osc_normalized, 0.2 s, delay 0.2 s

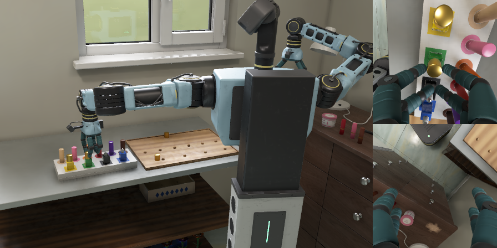R 422 -239 1121, 0 0 -100, 57 82 0, 112, tips 19 -66 131, 19 66 131, -19 66 131, -19 -66 131. L 255 592 868, 0 0 -100, 90 45 0, 23, tips 18 19 130, 19 -21 131, -19 -9 127, -19 8 127. Base. Camera -1201 407 1552, 92 -12 -36, -11 -99 3

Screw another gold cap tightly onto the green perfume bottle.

[0.000, 0.000, 0.000, 0.000, 0.000, 0.000, -1.00, 0.000, 0.000, 0.000, 0.000, 0.000, 0.000, 0.000, 0.000, 0.000, 0.000, 0.000, 0.000, 0.023, 0.045, 0.001, 0.005, -0.006, 0.651, 0.42, -0.001, -0.006, 0.003, 0.000, 0.010, 0.000, 0.000, -0.009, 0.001, 0.000, 0.006, 0.000, 0.000, 0.000, 0.000]
